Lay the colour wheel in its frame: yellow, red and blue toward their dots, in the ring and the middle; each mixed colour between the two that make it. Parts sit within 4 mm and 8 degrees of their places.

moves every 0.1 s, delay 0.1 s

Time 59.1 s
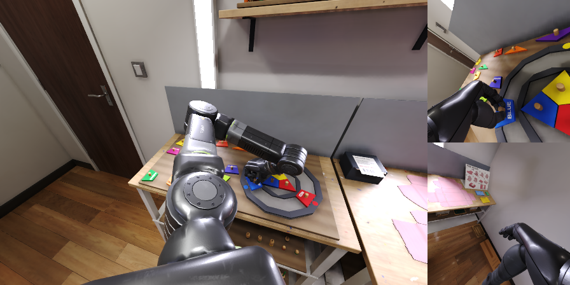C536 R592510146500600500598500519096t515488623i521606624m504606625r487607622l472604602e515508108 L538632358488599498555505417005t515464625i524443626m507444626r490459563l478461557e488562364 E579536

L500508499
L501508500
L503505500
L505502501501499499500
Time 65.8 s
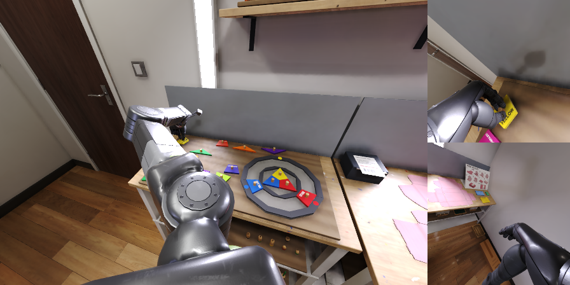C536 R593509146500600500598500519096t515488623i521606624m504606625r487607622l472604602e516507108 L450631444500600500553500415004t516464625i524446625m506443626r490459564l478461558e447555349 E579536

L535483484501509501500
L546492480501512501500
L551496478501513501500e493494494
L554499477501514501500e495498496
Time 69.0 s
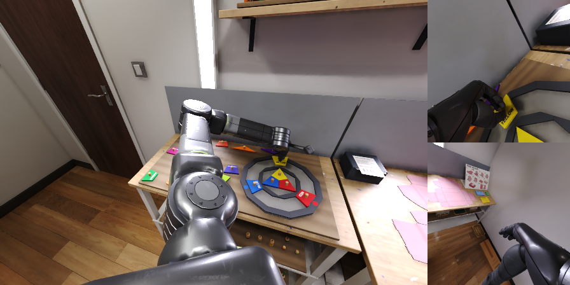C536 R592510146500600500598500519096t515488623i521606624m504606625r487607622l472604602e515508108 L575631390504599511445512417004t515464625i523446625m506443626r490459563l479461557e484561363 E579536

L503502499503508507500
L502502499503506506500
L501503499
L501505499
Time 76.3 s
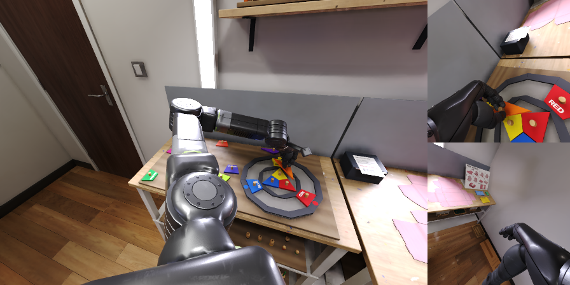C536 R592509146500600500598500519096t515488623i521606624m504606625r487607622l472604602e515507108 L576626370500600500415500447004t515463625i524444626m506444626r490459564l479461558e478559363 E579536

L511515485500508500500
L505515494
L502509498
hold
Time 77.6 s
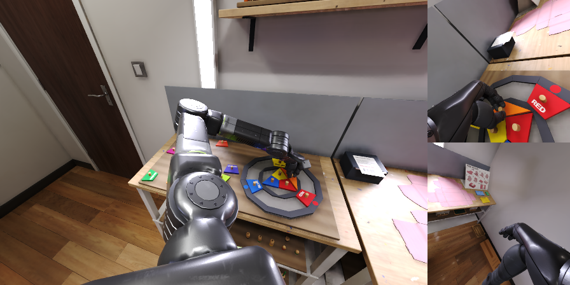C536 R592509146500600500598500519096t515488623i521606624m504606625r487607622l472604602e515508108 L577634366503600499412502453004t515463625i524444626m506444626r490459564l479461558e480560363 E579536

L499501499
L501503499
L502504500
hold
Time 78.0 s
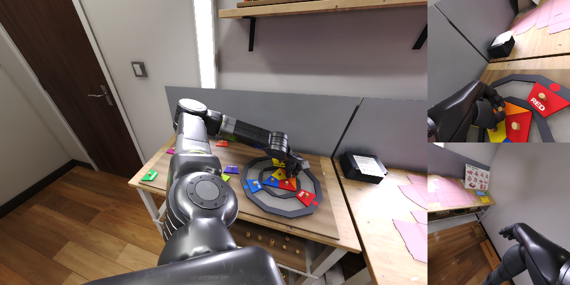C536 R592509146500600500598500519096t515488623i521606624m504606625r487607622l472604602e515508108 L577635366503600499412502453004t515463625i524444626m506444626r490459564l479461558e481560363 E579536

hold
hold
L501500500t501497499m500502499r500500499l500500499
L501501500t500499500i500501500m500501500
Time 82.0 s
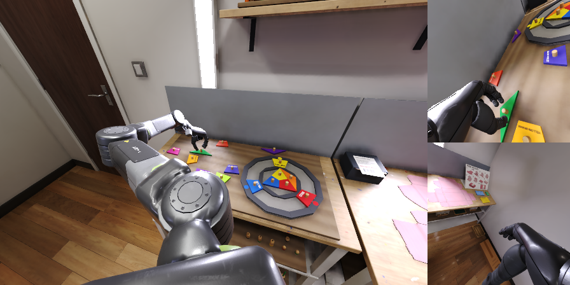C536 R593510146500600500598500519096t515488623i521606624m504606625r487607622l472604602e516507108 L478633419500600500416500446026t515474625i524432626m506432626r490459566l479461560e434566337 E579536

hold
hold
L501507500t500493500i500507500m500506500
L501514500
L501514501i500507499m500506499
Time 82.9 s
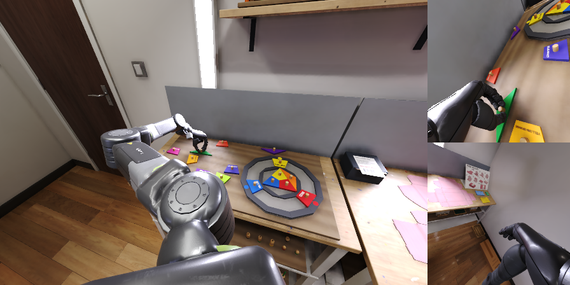C536 R593510146500600500598500519096t515488623i521606624m504606625r487607622l472604602e516507108 L478638420500600500416500446007t515465625i524443626m506442625r490459566l479461560e435569338 E579536

Lt500500499m500505500
Li499500499m500505500
L501499500t501494498i499504499m500500499l500500499
L501494499r500500498l500500498
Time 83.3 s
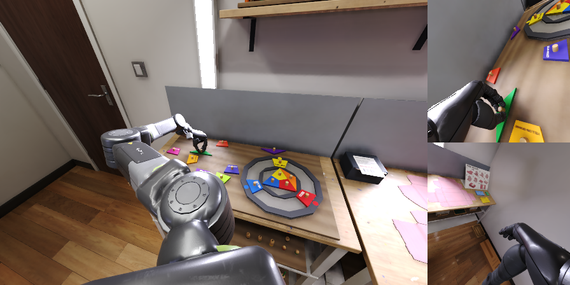C536 R593510146500600500598500519096t515488623i521606624m504606625r487607622l472604602e516507108 L478638420500600500416500446006t515466625i524444625m506446626r490459566l479461560e435569338 E579536

L501486499
L506477496500499500500t500495499r500500497l500500498
L512472493500496500500
L523474487500492500500
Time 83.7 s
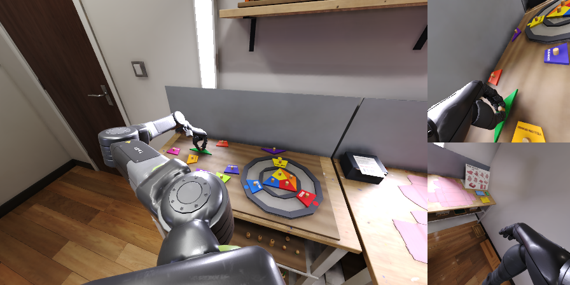C536 R593510146500600500598500519096t515488623i521606624m504606625r487607622l472604602e516507108 L479632419500600500417500445005t514464624i524444626m507444625r490459563l479461557e433564337 E579536

L533480481500488500500
L541488476500486500500
L544495475500484500500
L543498476500485500500
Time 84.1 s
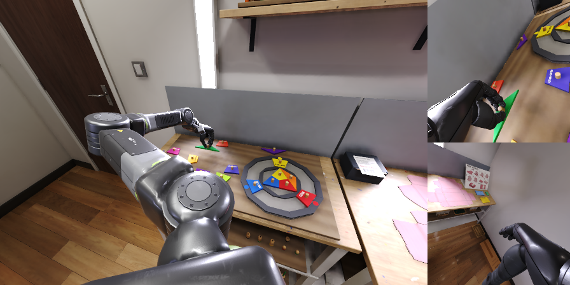C536 R593510146500600500598500519096t515488623i521606624m504606625r487607622l472604602e516507108 L492626412500600500427500432004t514464624i524444626m507444625r490459563l479461557e434547337 E579536

L539500477499487499500e525457512
L535501478499488499500e516482509
L538501477499486499500e507504508
L545499475500483500500e506517511
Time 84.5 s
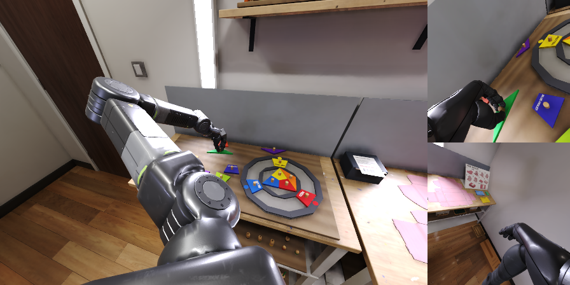C536 R593510146500600500598500519096t515488623i521606624m504606625r487607622l472604602e516507108 L506626402500600499440499420004t514464624i524444626m507444625r490459563l479461557e441538341 E579536

L549498473500481500500
L552498472501481500500
L552498472501481500500t502496499m500502499
L551499472500481500500
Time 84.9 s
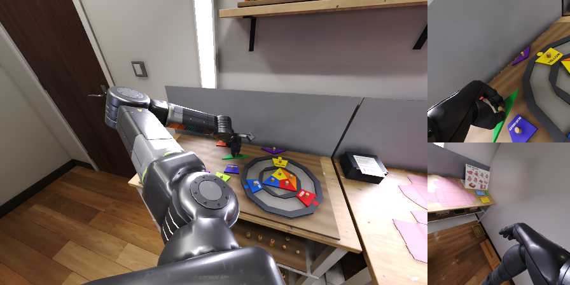C536 R593509146500600500598500519096t515488623i521606624m504606625r487607622l472604602e516507109 L526626391500600500462500408004t514464624i524444626m507444625r490459563l479461557e449546350 E579536

L550499471500481500500
L550499471500482500500
L547501473500483500500
L542504476500485500500
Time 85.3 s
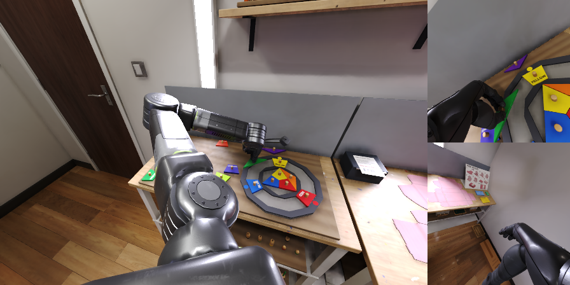C536 R592509146500600500598500519096t515488623i521606624m504606625r487607622l472604602e516507108 L546625380501600500486500401004t515464625i524444626m507445625r490459563l479461557e469555360 E579536

L530510482500489501500
L518516489500493501500
L507514496
hold
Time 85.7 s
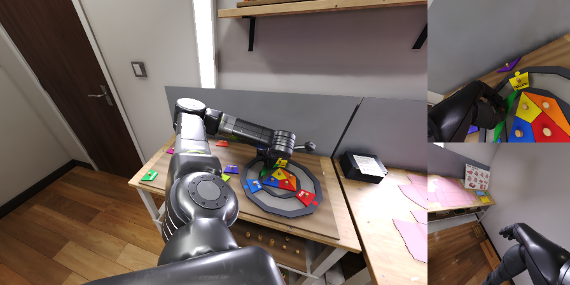C536 R592509146500600500598500519096t515488623i521606624m504606625r487607622l472604602e515507108 L556630374500600500500500400004t515464625i524444626m507445625r490459563l479461557e482560363 E579536

hold
hold
L501500500
hold
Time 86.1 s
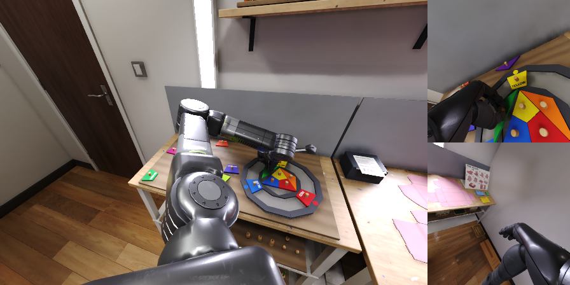C536 R592509146500600500598500519096t515488623i521606624m504606625r487607622l472604602e515507108 L556631374500600500500500400004t515464625i524444626m507445625r490459563l479461557e482560363 E579536

hold
L501500500
hold
L501500500
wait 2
L500502499501496496500
L498504498502493493500
L498505499502494495500
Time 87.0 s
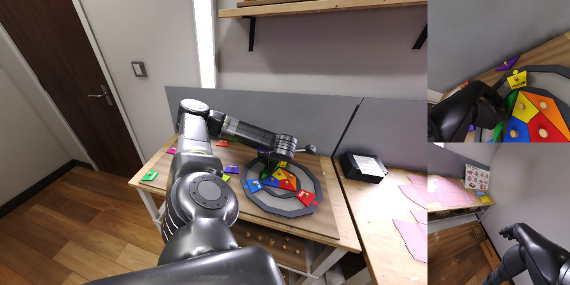C536 R592509146500600500598500519096t515488623i521606624m504606625r487607622l472604602e515507108 L556632374503600501503501400004t515464625i524444626m507445625r490459563l479461557e481560363 E579536

L500504499
L501504500
L501504500
L502503498
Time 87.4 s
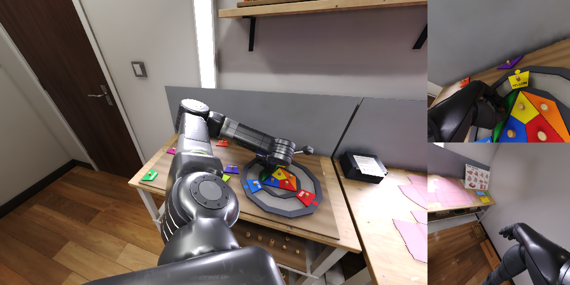C536 R592509146500600500598500519096t515488623i521606624m504606625r487607622l472604602e515507108 L556634374506600503507502400004t515464625i524444626m507445625r490459563l479461557e482560363 E579536

L503501497
L503501497
hold
L501502500
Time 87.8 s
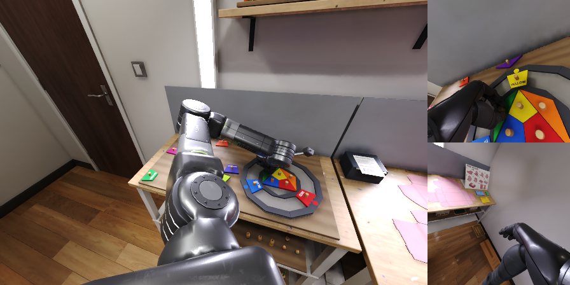C536 R592509146500600500598500519096t515488623i521606624m504606625r487607622l472604602e515507108 L556635373506600503507502400004t515464625i524444626m507445625r490459563l479461557e483561363 E579536

L500503501
L500503501
hold
hold
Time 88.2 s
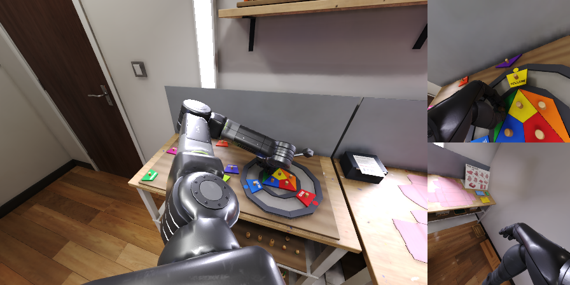C536 R592509146500600500598500519096t515488623i521606624m504606625r487607622l472604602e515507108 L556636373506600502507502400004t515464625i524444626m507445625r490459563l479461557e483561363 E579536

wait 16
Le500500500
Le500500500
Le500500500
Lt500496499m500501500e500500500
Le500500500
Le500500500
L501500499e491524497
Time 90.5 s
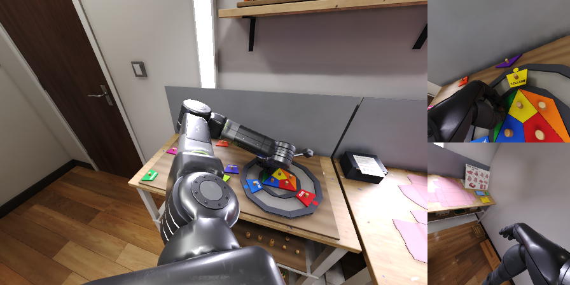C536 R592509146500600500598500519096t515488623i521606624m504606625r487607622l472604602e515507108 L556636373506600503507502400004t514464625i524444626m507445625r490459563l479461557e483561363 E579536

Le487537495
L499501500e481554491
Le475568486
Lt501497499i499502499e470575482
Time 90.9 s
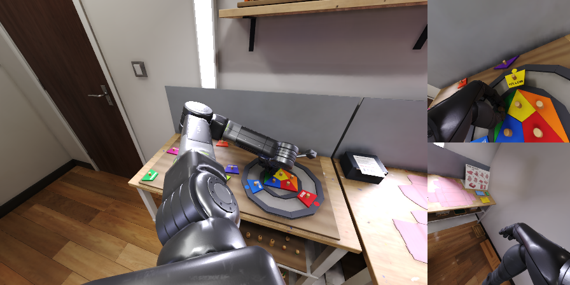C536 R592509146500600500598500519096t515488623i521606624m504606625r487607622l472604602e516507108 L561635371506600503502503400004t514463624i524444626m507444625r490459563l479461557e486566363 E579536

L481503512t500499500i500501500m500501500
L474503518t500501500i500499500m500499500e467546485
L473501519t500502500i500499500m500498500e472524490
L481498514t500501500i500498500m500497500e483509495
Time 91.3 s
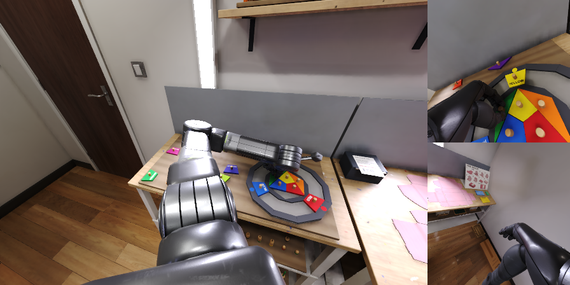C536 R592510146500600500598500519096t515488623i521606624m504606625r487607622l472604602e515508108 L559636371507600502504501400007t515465625i524443626m507444625r490459563l479461557e478580360 E579536

L495491504t499503500i500497500m500497500
L500484500t500506500i500493500m500494500r500500501l500500501
L493481500t500509499i500491499m500491500r500500502l500500502
L482483499
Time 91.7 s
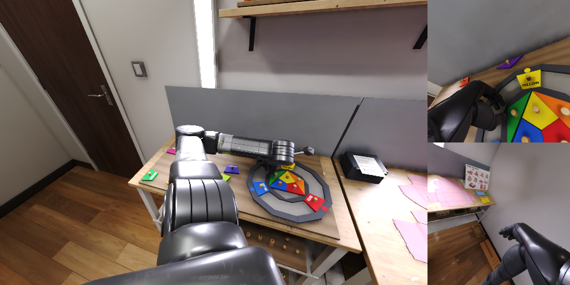C536 R592509146500600500598500519096t515488623i521606624m504606625r487607622l472604602e515507108 L556632373506600502507502400016t514469625i524438626m507438625r490460563l479461557e476579359 E579536

L465489500t500504500r500500502
L449494502499499501500l500500501
L440498504499498501500e443531462
L439499503500498501500e445522458
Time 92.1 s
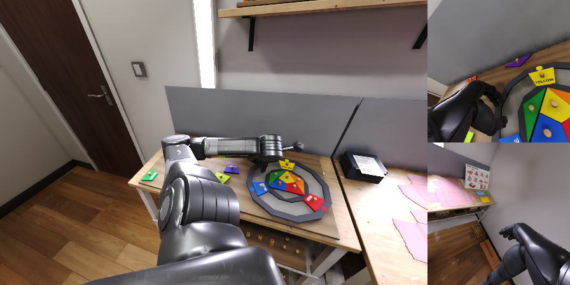C536 R592509146500600500598500519096t515488623i521606624m504606625r487607622l472604602e515507108 L540628373506600501508501400027t514475624i524432625m507433625r490460565l478461559e458591349 E579536

L442499503e450519454
L443499503500499502500
L442500503500499502500
L442500502e461508446
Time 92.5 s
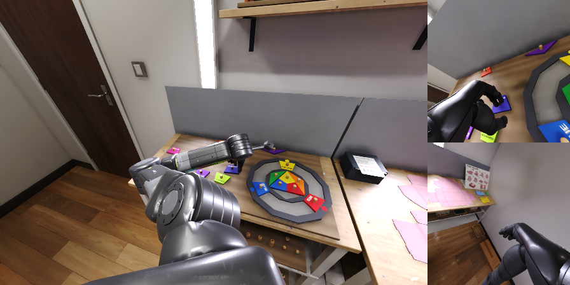C536 R593510146500600500598500519096t515488623i521606624m504606625r487607622l472604602e516507108 L516628375505600501509501400027t514475624i524432625m507433625r490460566l478461559e439597330 E579536

L441500502500499501500e466507443
L442499502500498501500e475511443
L441499503e484516442
L442500503500499501500e495524444
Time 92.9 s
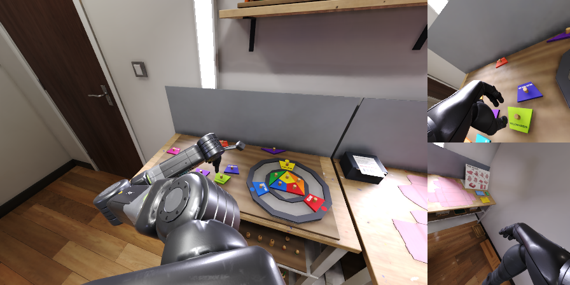C536 R593510146500600500598500519096t515488623i521606624m504606625r487607622l472604602e516507109 L493628376503600501511501401027t514475624i524432625m507433625r490460566l478461559e429601308 E579536

L442500503500499501500e503524451
L442500502499499501500e499511459
L442500503499499502500e498506466
L441500503500499502500e498501472
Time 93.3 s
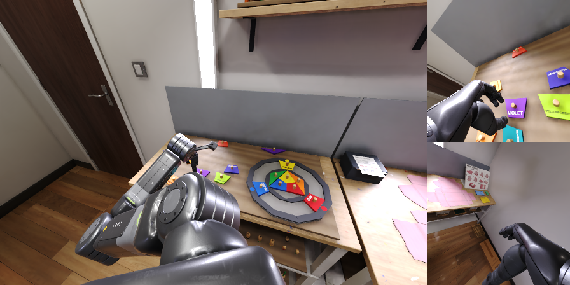C536 R593510146500600500598500519096t515488623i521606624m504606625r487607622l472604602e516507109 L468628377503600501512500401027t514475624i524432625m507433625r490460566l478461559e428607291 E579536

L442500503500499501500e503506477
L442500503500499501500e502504483
L443500503500499501500e505507490
L443501503500498501500e503504494
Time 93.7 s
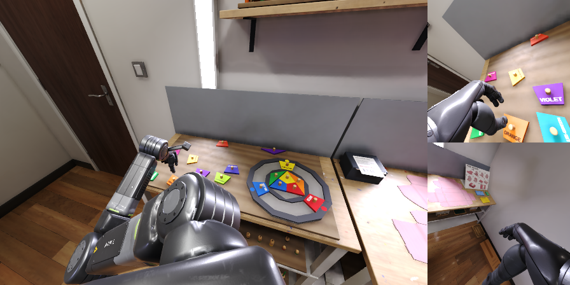C536 R593510146500600500598500519096t515488623i521606624m504606625r487607622l472604602e516507109 L445628378502600500513500401027t514475624i524432625m507433625r490460566l478461559e429609284 E579536

L447505502e500500495
L453510502500499501500e497496495
L466512502
L479510501500500502500
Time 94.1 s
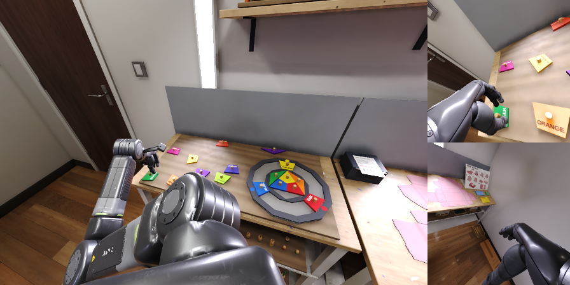C536 R593510146500600500598500519096t515488623i521606624m504606625r487607622l472604602e516507109 L424631379501600500515500401027t514475624i524432625m507433625r490460566l478461559e429609282 E579536

L491506501
hold
hold
L501499500500499500500
